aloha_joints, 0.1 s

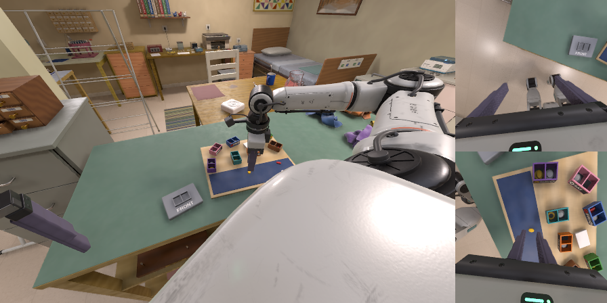R joints 52 94 -58 125 -92 83 -4, 319 -413 61, 0 0 -100, 59 -81 0, 29. L joints 108 34 -82 116 -69 99 -95, 350 106 225, 0 0 -100, 0 -100 0, 128. Torso joints 322. Base. Head -48 43. Camera 125 -62 496, 48 -54 -68, -75 -66 0
[1.877, 0.595, -1.435, 2.027, -1.203, 1.727, -1.662, 1.00, 0.903, 1.633, -1.020, 2.175, -1.609, 1.454, -0.073, 0.22, 0.322, 0.000, 0.000, 0.000, -0.844, 0.754]

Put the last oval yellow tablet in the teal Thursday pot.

[1.877, 0.594, -1.435, 2.027, -1.203, 1.727, -1.662, 1.00, 0.892, 1.631, -1.030, 2.173, -1.622, 1.437, -0.073, 0.22, 0.322, 0.000, 0.000, 0.000, -0.843, 0.754]
